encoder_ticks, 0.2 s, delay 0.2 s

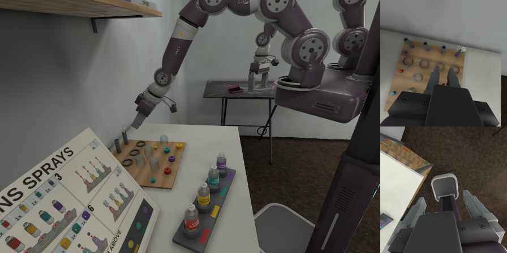R joints -29 16 29 109 0 26 29, 349 -28 1019, 0 0 -100, 0 -100 0, 94. L joints 46 41 29 81 -1 -6 1, 450 586 967, 40 41 -82, 71 -70 0, 22. Torso joints 807. Base. Camera -230 824 1284, 73 -53 -44, -60 -80 -3
1719,2226,2380,3291,2048,2343,2377,94,2566,2516,2378,2969,2038,1977,2059,22,807,0,0,2048

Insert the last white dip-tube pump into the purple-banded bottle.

1719,2226,2380,3291,2048,2344,2377,94,2516,2701,2263,2738,2056,2131,2041,22,807,0,0,2048
